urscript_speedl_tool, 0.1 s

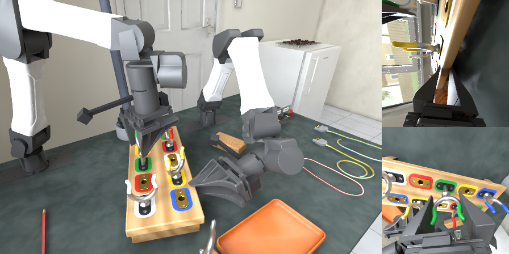R -125 307 459, 7 99 8, -61 -2 79, 58. L 13 370 395, -84 32 -43, 32 94 9, 23. Camera 1191, 0 48 88, 100 -1 0

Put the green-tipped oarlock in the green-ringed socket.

speedl(in_tool([0.025, 0.001, 0.107, 0.05, -0.14, 0.01]), a=5) # right
rq_move(91) # right
speedl(in_tool([0.000, 0.000, 0.001, 0.00, 0.00, 0.00]), a=5) # left
rq_move(212) # left
